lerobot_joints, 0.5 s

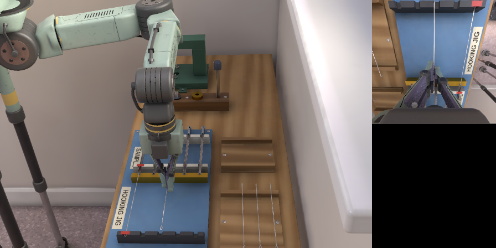R joints -8 95 86 102 -95 -93 1, 591 -349 55, 1 0 -100, -99 11 -1, 0. Torso joints 589. Camera 645 -1151 785, 0 81 -59, 100 -4 -6
{"j1.pos": -7.6, "j2.pos": 95.1, "j3.pos": 86.0, "j4.pos": 102.4, "j5.pos": -95.2, "j6.pos": -92.7, "j7.pos": 1.4, "grip.pos": 0, "t1.pos": 589.4}

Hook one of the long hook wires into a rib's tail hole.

{"j1.pos": -8.4, "j2.pos": 94.3, "j3.pos": 86.7, "j4.pos": 108.0, "j5.pos": -95.0, "j6.pos": -91.8, "j7.pos": -3.3, "grip.pos": 0, "t1.pos": 590.0}
